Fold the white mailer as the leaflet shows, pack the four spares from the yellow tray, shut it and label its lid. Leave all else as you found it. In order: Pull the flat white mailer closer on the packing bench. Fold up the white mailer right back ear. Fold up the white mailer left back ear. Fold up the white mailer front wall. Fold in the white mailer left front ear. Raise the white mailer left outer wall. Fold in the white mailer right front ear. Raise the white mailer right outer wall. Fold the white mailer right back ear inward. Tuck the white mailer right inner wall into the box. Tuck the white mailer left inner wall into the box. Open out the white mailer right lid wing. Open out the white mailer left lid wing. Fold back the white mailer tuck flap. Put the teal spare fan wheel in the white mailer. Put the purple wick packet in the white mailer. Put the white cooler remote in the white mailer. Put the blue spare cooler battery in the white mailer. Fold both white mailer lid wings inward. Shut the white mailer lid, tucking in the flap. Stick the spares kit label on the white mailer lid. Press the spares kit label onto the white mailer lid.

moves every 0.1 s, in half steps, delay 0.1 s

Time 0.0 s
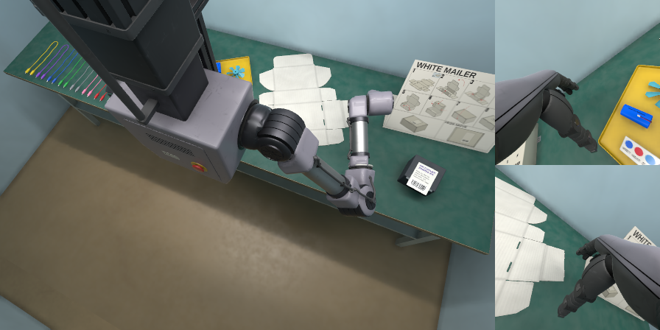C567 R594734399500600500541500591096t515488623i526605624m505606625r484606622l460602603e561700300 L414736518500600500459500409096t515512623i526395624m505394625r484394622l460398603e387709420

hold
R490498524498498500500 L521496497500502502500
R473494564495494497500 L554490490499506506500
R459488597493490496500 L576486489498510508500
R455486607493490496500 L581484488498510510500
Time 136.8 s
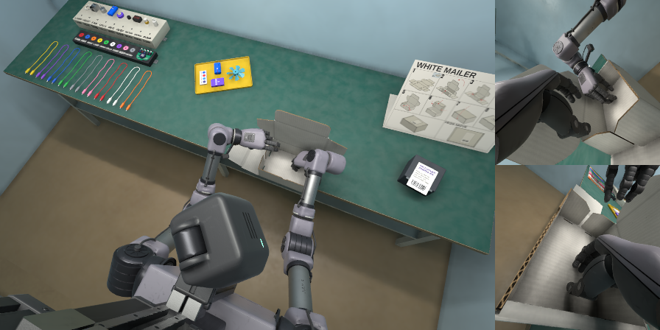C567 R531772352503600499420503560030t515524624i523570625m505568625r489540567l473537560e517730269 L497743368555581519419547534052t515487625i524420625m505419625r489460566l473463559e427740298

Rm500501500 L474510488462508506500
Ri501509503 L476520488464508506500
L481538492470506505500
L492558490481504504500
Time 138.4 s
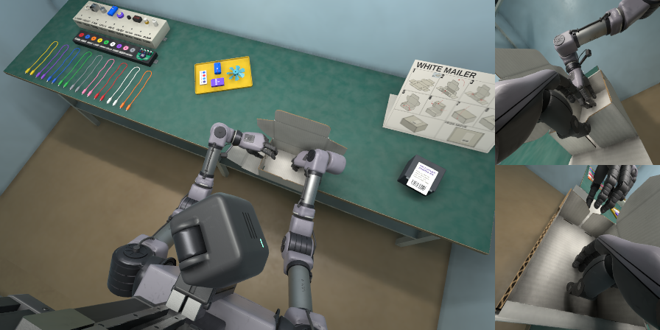C567 R531772352502600499420503560031t515524624i522569625m505569625r489540567l473537560e517730269 L495752364551585487418553522052t515487625i524420625m505419625r489460566l473463559e424737304

L492472500
hold
hold
hold
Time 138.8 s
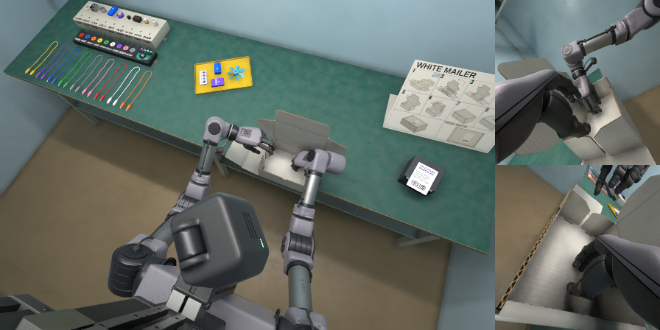C567 R531772352503600499420503560031t515524624i523570625m505570625r489540567l473537560e517730269 L493744364551585487418553522052t515487625i524420625m505419625r489460566l473463559e423736305

L457498511498484498500
Ri501508502 L413494521499468496500
L386494523499462494500
L388496523498464491500
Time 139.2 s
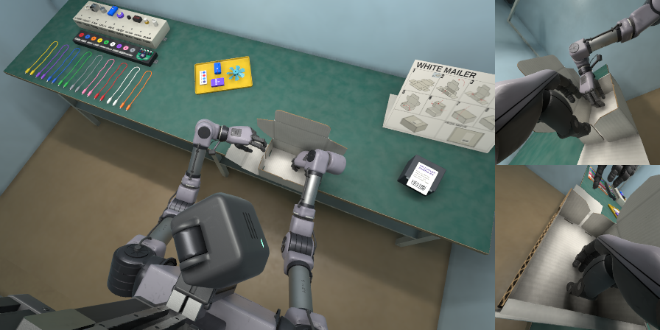C567 R531772352503600499420503560031t515524624i523570625m505569625r489540567l473537560e517730269 L481743368554584494417555510052t515487625i524419625m505419625r489460566l473463559e413738304

Ri501508503m500500501 L393508520499472485500
L389520518501482480500
L390532514501490476500
L394540513500494473500
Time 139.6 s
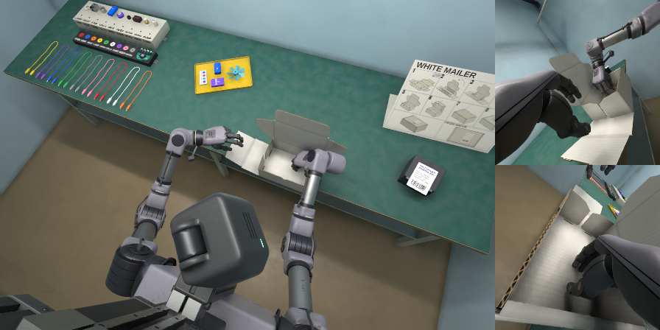C567 R531772352502600499420502560030t515524624i522569626m505569626r489540567l473537560e517730269 L459744372564577504423564496052t515487625i524419625m505419625r489460566l473463559e385737298

L418554508501496478500
L441572505500496482500
Rm500500499 L472592498501498488500
Ri501510501 L495604495500500492500
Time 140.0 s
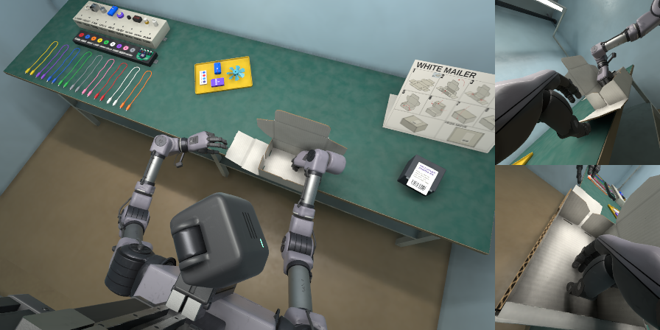C567 R531772352502600499420502560030t515524624i522569626m505569626r489540567l473537560e517730269 L444757375575566507434575494052t515487625i524420625m505419625r489460566l473463559e372733296

L529580490
L554546490
L556494488
L548454488
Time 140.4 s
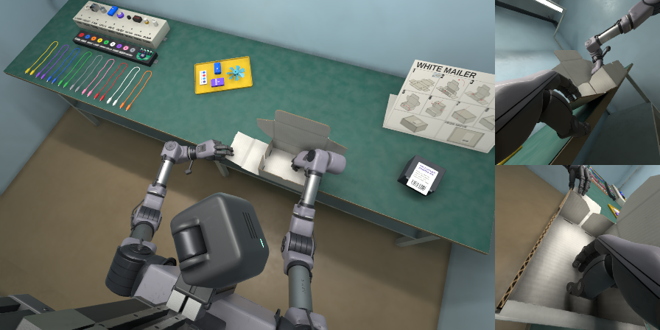C567 R531772352503600499420503560031t515524624i523570625m505569625r489540567l473537560e517730269 L451770373577564507436577494052t515487625i524420625m505419625r489460566l473463559e381737296

L536430486
L535424483
L539428480500500502500
L546430478499500504500
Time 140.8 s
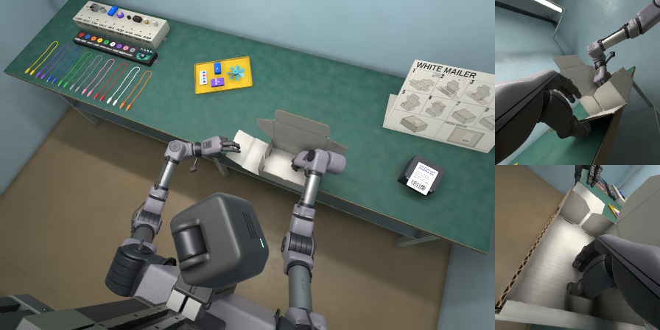C567 R531772352503600499420503560030t515524624i523570625m505569625r489540567l473537560e517730269 L460756370576565507435576494052t515487625i524420625m505419625r489460566l473463559e381739293

L553436475501500506500
Ri501508502 L558444472501500506500
L567452468498500508500
L572462465498500510500
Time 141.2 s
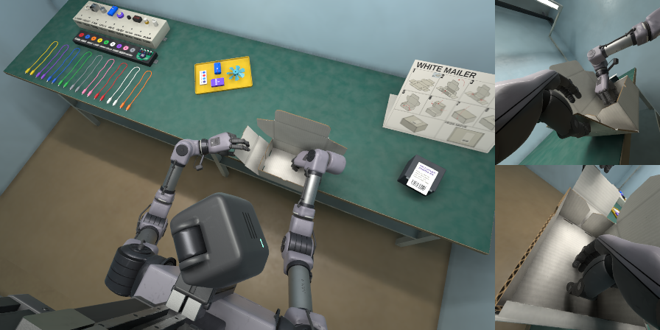C567 R531772352503600499420503560030t515524624i522569625m505569625r489540567l473537560e517730269 L471743366573568507432573494052t515487625i524420625m505419625r489460566l473463559e386742291

L576470464500500510500
L576480464499500512500
L578492463499500514500
L578502465499500514500
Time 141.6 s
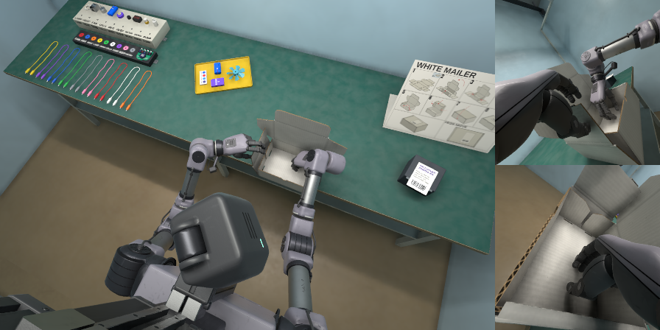C567 R531772352503600499420503560030t515524624i522569625m505569625r489540567l473537560e517730269 L487737359567574506426567494052t515487625i524420625m505419625r489460566l473463559e405747288

Ri501509502 L571514467499504512500
L560520471500512510500
L540522476500522500500
L520520486500528492500t502497500
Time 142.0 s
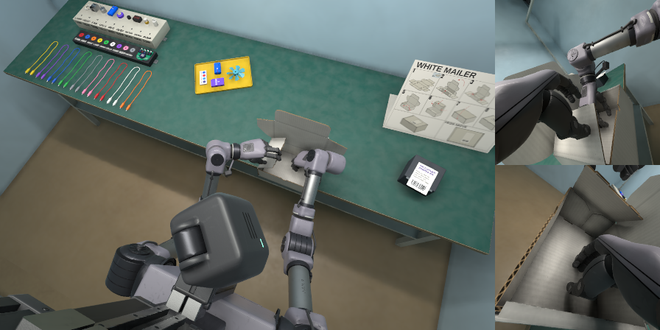C567 R531772352503600499420503560030t515524624i522569625m505569625r489540567l473537560e517730269 L501740352561579502421561498055t513489624i524420625m505419625r489460566l473463559e427748283

L471506510499514494500t502497500
L427490530498496500500t502497500
L404484542499488504500
L402486543501488506500t501500500
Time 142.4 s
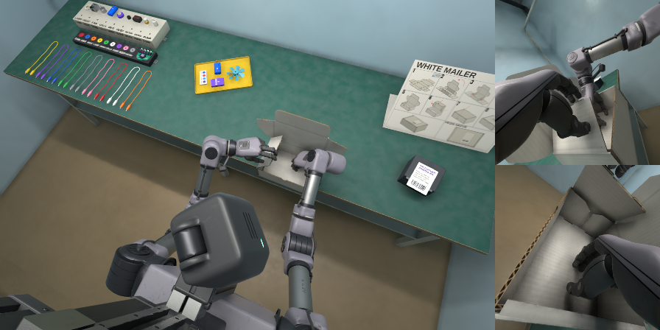C567 R531772352503600499420503560030t515524624i522569625m505569625r489540567l473537560e517730269 L493740355563578498422563503051t515485624i524420625m505419625r489460566l473463559e420746289

L402494543500494508500t501501500
L404502542500500510500t500501500
L406506544499502512500t499501500
L403504545499504514500
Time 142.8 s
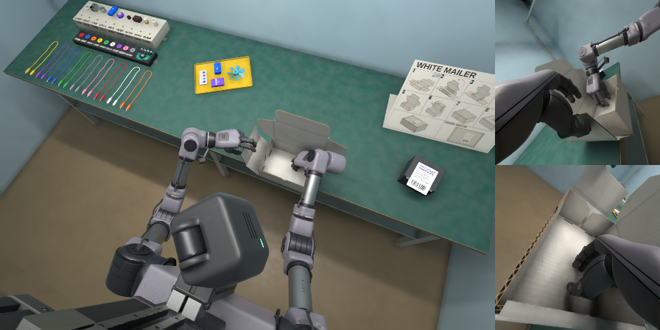C567 R531772352502600499420503560030t515524624i523570625m505569625r489540567l473537560e517730269 L473739365557582500418557500052t516486624i524420625m505419625r489460566l473463559e398742296

L407498548500510516500
L412494552502512519500
L422496552502512519500
L437504541500512516500
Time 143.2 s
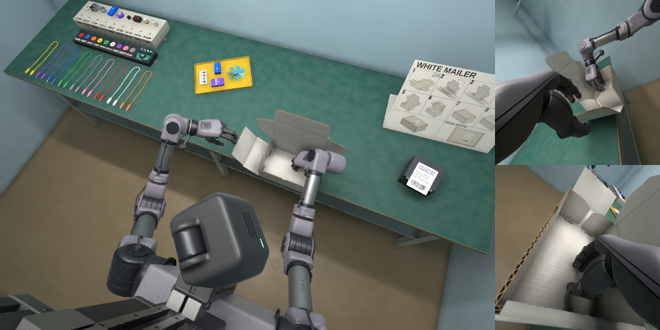C567 R531772352502600499420503560030t515524624i522569625m505569625r489540567l473537560e517730269 L453738376547588497412547506052t515486624i524420625m505419625r489460566l473463559e386732306

L462524524499508512500
L484546507501502506500
L499560496501498504500
L503562495500496502500
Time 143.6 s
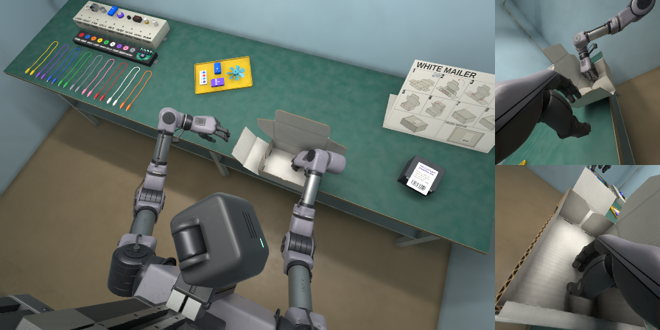C567 R531772352503600499420503560030t515524624i522569625m505569625r489540567l473537560e517730269 L446745380541591495409541510052t515486624i524420625m505419625r489460566l473463559e387727312

L505562495500496500500
L506558493500496500500
L503538495
hold
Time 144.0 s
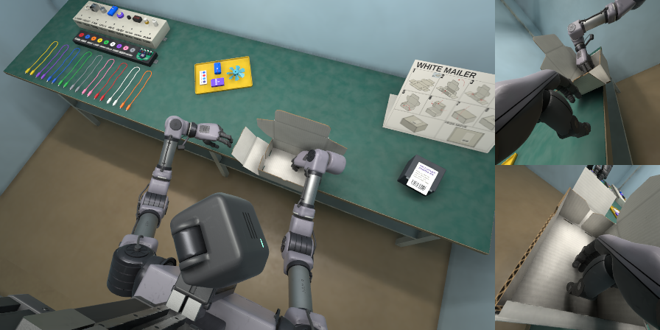C567 R531772352503600499420503560030t515524624i522569625m505569625r489540567l473537560e517730269 L447757380541591496409541508052t515486624i524420625m505419625r489460566l473463559e389731308

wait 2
L498502498
hold
L512496491500502500500
L537486480500504498500
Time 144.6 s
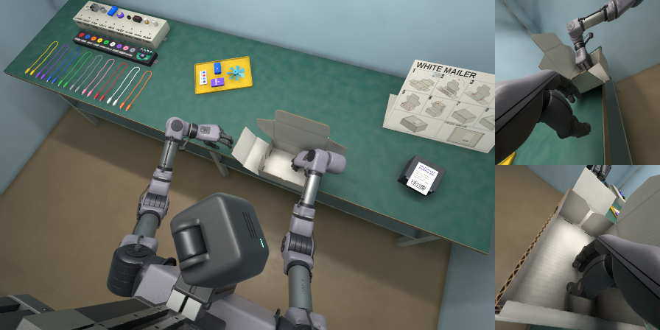C567 R531772352503600499420503560030t515524624i522569625m505569625r489540567l473537560e517730269 L447757380541591497409541508052t515486624i524420625m505419625r489460566l473463559e390732308

L558478472499506496500
L562476471499506496500
L562472471499508496500
L562470471499510494500
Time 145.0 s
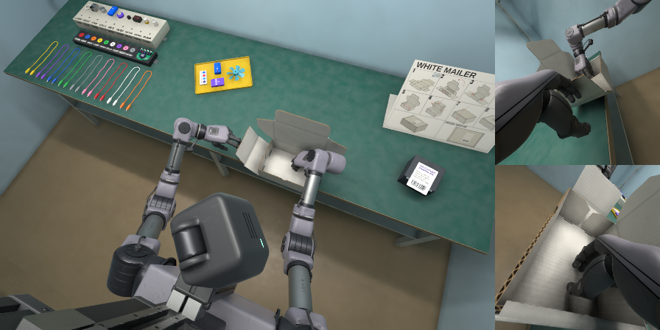C567 R531772352503600499420503560030t515524624i522569625m505569625r489540567l473537560e517730269 L459752374543590495410543511052t515486624i524420625m505419625r489460566l473463559e395734307

L562474471498510491500
L560480471496510489500
L560490471497512487500
L562500471497514485500
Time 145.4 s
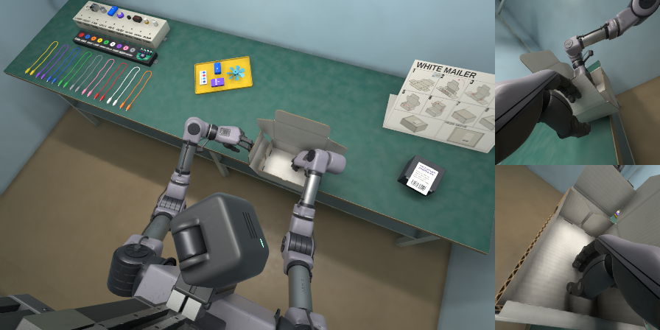C567 R531772352503600499420503560030t515524624i522569625m505569625r489540567l473537560e517730269 L473747369548587490415549517052t515486624i524420625m505420625r489460566l473463559e404736306

L564512472495514485500
L562522473497516487500
L557528474499518496500
L551530477504518511500
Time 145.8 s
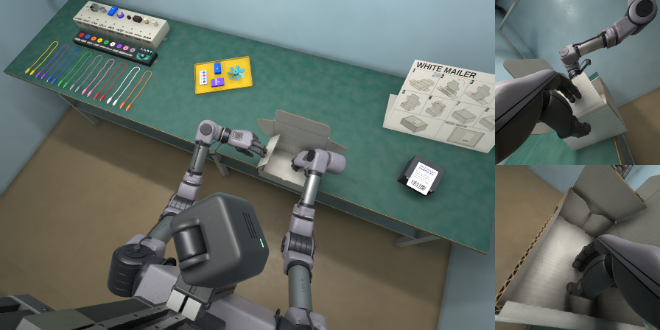C567 R531772352503600499420503560030t515524624i522569625m505569625r489540567l473537560e517730269 L486750363555582482422558525051t515486624i523420625m505420625r489460566l473463559e415737305

L541526481509514523500
L530522486514510530500
L519520488515508534500
L512518491514506536500
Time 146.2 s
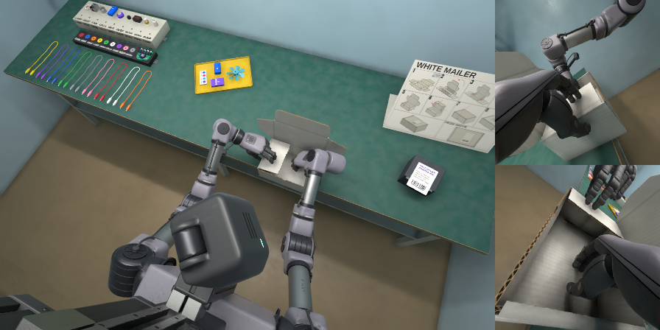C567 R531772352503600499420503560030t515524624i522569625m505569625r489540567l473537560e517730269 L493755360539590484417543537051t515486624i524420625m505420625r489460566l473463559e428735305

L510518492514502536500
Ri501509502 L508520494515502534500m500499501
L506522493517502535500
L506522493517500535500m500500501
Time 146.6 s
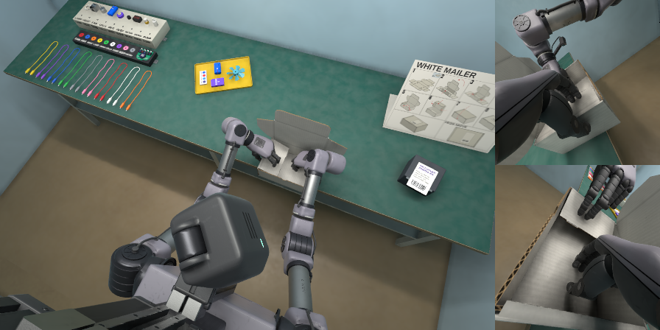C567 R531772352503600499420503560030t515524624i522569625m505569625r489540567l473537560e517730269 L495759360516598493411517542052t515486624i524420625m505419625r489460566l473463559e440732303

L504516493512500527500
L499510496507500516500
Lm500501500
hold
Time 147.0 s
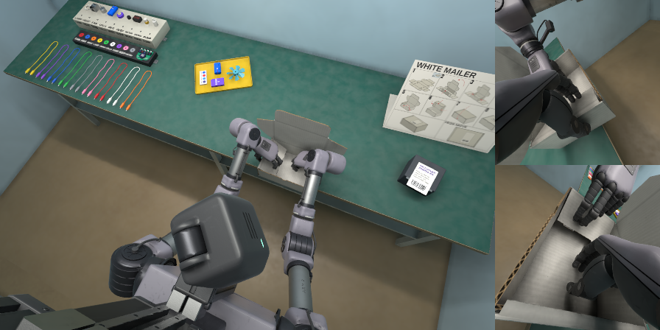C567 R531772352503600499420503560030t515524624i522570625m505569625r489540567l473537560e517730269 L495761359500600500409500542053t515487624i524420625m505418626r489460566l473463559e448730299

Lm500502500
L498508498500500508500t500497500i500503500m500501500
L498518498501498523500t500495500i500505500
L500526498501498533500t500495500
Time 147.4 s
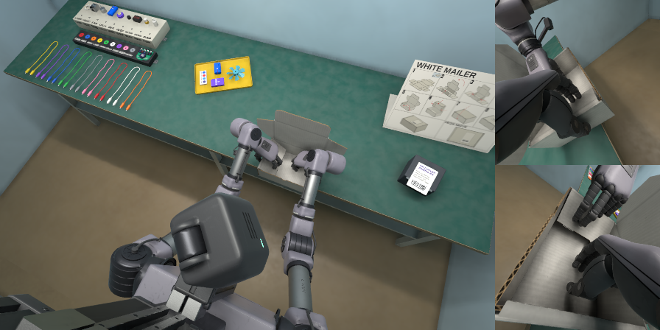C567 R531772352503600499420503560030t515524624i522569625m505569625r489540567l473537560e517730269 L495762359496600500409496542051t515486624i523421625m505419626r489460566l473463559e449730299

L500528498502498537500t500496500i500499500
L498528500502498537500t500499500i500501500m500501500
L498526500502498535500t500494499i500504500m500504499r500500499l500500499
L498524502501496531500t500494499m500505499r500499498l500500498
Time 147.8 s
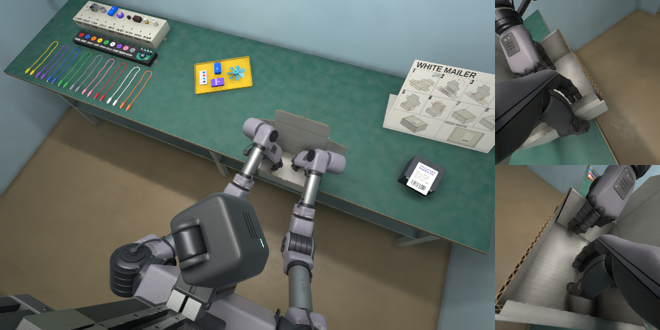C567 R531772352503600499420503560030t515524624i522570625m505569625r489540567l473537560e517730269 L494767360471596500413473540046t515482624i523423625m505420626r489460566l473463559e456724300

L498524500500496527500t500492499i500504500m500505499
L498520498498498518500t500491499i500503500r500499498l500499498
L497518497498498510500t499490499m500503500
L495518497499498506500t499489499i500504500m500504500r500500498l500499498
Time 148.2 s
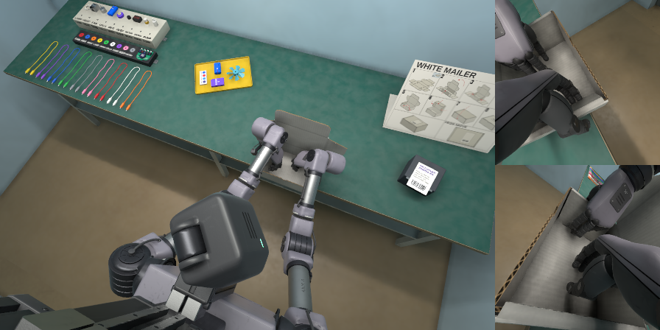C567 R531772353503600499420503560030t515524624i522569625m505569625r489540567l473537560e517730269 L493769361456590499417460539041t517481624i523426625m505423624r489459563l473462557e460719302

L492520498t499488498i500505499
Ri501510501 L492520498499500506500t499487498m500505499
hold
L490518500t498487498i500506499m500506499r500501499
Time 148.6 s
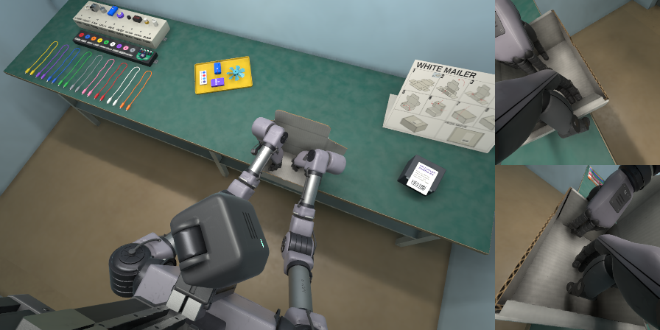C567 R531772352503600499420503560031t515524624i523570625m505569625r489540567l473537560e517730269 L493769361456590499417460538038t518478623i523426625m505424624r488458562l473461555e460719302

Ri501509502
Lt498486498i499507499m500507499r500500498l500500499
Ri501508502 L490518500
Lt498485498i499508499m500507499l500500499
